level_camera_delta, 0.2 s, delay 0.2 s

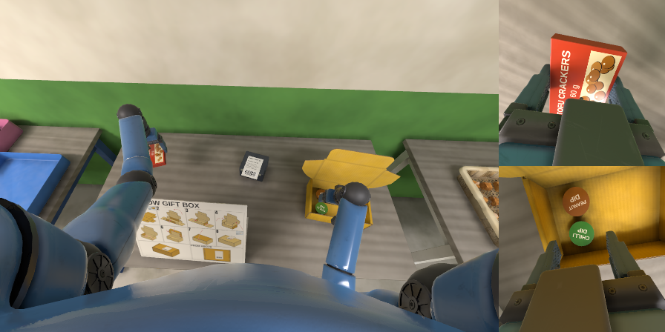R 333 764 308, 6 95 30, 98 0 -21, 68. L -428 738 535, 0 100 0, 96 0 27, 82. Base. Camera 1668, 0 85 53, 100 0 0

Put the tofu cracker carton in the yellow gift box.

R503500499501500500500 L503498499500500500498 B490445466
